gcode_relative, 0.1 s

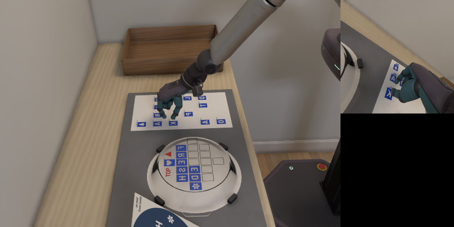R 674 99 49, 7 -1 -100, 99 -10 7, 4, tips 15 33 125, 15 61 125, 7 43 74, -10 40 66, -21 40 60. Base. Camera 636 947 750, 3 -77 -63, -100 0 -4

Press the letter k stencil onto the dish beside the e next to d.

G91 G1 X0.0 Y0.0 Z-3.8 A0.0 B0.0 C0.0 S4.1
